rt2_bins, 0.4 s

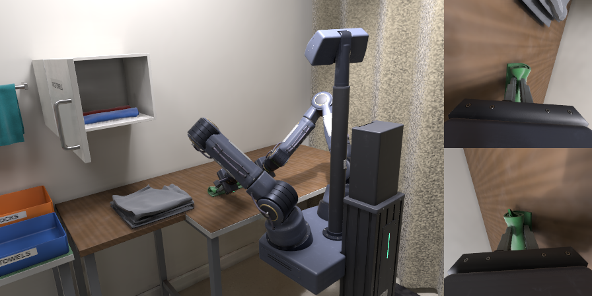R 529 -113 30, 77 -1 -64, -64 1 -77, 25. L 532 113 33, 78 0 -63, 63 -1 78, 8. Base. Camera -684 951 665, 78 -56 -28, -59 -80 -6

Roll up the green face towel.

0 130 128 130 128 128 128 197 128 128 128 128 128 128 239 128 128 128
